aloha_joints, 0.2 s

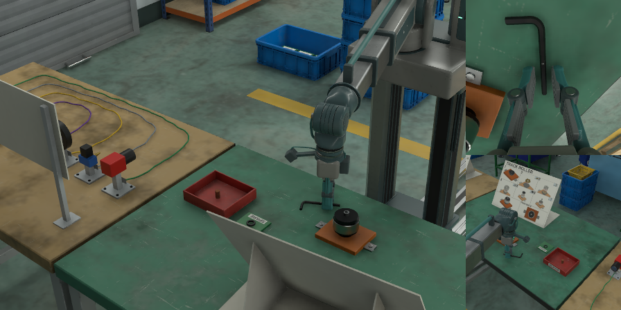R joints -16 88 123 124 0 -88 -101, 730 193 15, 0 0 -100, -89 -45 0, 20. Torso joints 627. Base. Camera 1977 998 1077, -63 -56 -53, -64 76 -4
[-0.277, 1.537, 0.123, 0.124, -0.003, -1.535, -1.762, 0.21, 0.627, 0.000, 0.000, 0.000]

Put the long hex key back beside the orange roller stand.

[-0.277, 1.554, 0.123, 0.123, -0.003, -1.553, -1.762, 0.21, 0.627, 0.000, 0.000, 0.000]
